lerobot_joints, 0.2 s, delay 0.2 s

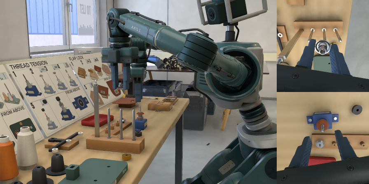R joints 111 -3 -95 84 -69 86 -94, 381 106 124, 0 0 -100, 0 100 0, 46. L joints 122 63 -97 102 109 -108 108, 411 324 205, -1 0 -100, -92 38 1, 29. Torso joints 261. Base. Camera 233 1295 358, 12 -98 -17, -99 -12 -1
{"right_j1.pos": 111.0, "right_j2.pos": -3.3, "right_j3.pos": -95.2, "right_j4.pos": 84.0, "right_j5.pos": -68.6, "right_j6.pos": 86.2, "right_j7.pos": -94.4, "right_grip.pos": 42, "left_j1.pos": 121.7, "left_j2.pos": 63.0, "left_j3.pos": -97.3, "left_j4.pos": 101.9, "left_j5.pos": 109.2, "left_j6.pos": -107.8, "left_j7.pos": 108.4, "left_grip.pos": 26, "t1.pos": 261.3, "forward.pos": 0.0, "left.pos": 0.0, "turn_left.pos": 0.0}

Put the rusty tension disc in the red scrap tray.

{"right_j1.pos": 107.6, "right_j2.pos": -3.4, "right_j3.pos": -98.1, "right_j4.pos": 86.9, "right_j5.pos": -71.9, "right_j6.pos": 82.2, "right_j7.pos": -92.2, "right_grip.pos": 42, "left_j1.pos": 121.7, "left_j2.pos": 63.0, "left_j3.pos": -97.3, "left_j4.pos": 101.9, "left_j5.pos": 109.2, "left_j6.pos": -107.7, "left_j7.pos": 108.5, "left_grip.pos": 0, "t1.pos": 261.3, "forward.pos": -0.1, "left.pos": 0.1, "turn_left.pos": 0.0}
